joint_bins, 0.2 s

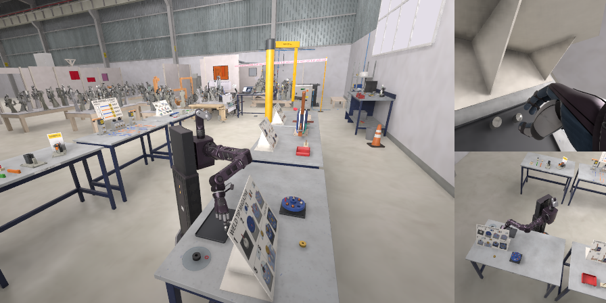R joints 139 76 52 87 -67 -62 -67, -178 -652 56, 0 0 -100, -36 -93 0, 21, tips 13 23 104, 20 56 105, 5 56 105, -8 33 55, -18 33 50. Torso joints 562. Base. Camera -630 -1393 743, 51 78 -35, 83 -56 -4

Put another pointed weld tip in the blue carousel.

128 130 128 126 128 127 130 68 128 128 128 128 128 128 128 128 128 128 128 128 128 128 128 128 128 128 128
